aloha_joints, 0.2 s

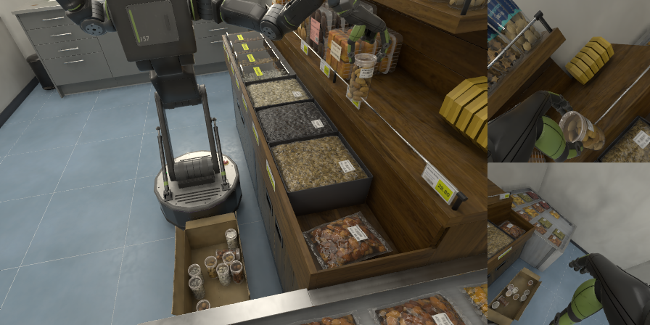R joints 145 15 -87 91 -72 98 -102, 361 15 1314, 0 0 -100, 100 0 0, 96, tips 15 -12 123, 21 106 124, 4 106 125, -13 107 122, -28 104 102. L joints 78 41 -23 51 1 -101 49, 565 606 1091, 0 5 -100, -22 -97 -5, 55, tips 16 -12 124, 24 -81 126, 6 -82 125, -10 -43 56, -22 -42 51. Torso joints 409. Camera 1291 162 1419, -75 8 -66, 17 98 -8
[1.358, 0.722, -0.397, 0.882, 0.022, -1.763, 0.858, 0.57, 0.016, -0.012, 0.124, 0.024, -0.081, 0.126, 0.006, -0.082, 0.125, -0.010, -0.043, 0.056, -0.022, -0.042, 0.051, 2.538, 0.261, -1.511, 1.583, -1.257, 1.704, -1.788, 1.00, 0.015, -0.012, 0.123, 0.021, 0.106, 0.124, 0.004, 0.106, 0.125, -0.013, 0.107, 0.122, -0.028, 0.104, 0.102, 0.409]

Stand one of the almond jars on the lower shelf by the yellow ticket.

[1.465, 0.723, -0.418, 0.643, -0.021, -1.613, 0.821, 0.41, 0.019, -0.039, 0.119, 0.022, -0.068, 0.123, 0.006, -0.067, 0.122, -0.010, -0.043, 0.056, -0.022, -0.042, 0.051, 2.538, 0.262, -1.510, 1.584, -1.257, 1.704, -1.789, 1.00, 0.015, -0.012, 0.123, 0.021, 0.106, 0.124, 0.004, 0.106, 0.125, -0.013, 0.107, 0.122, -0.028, 0.104, 0.102, 0.409]
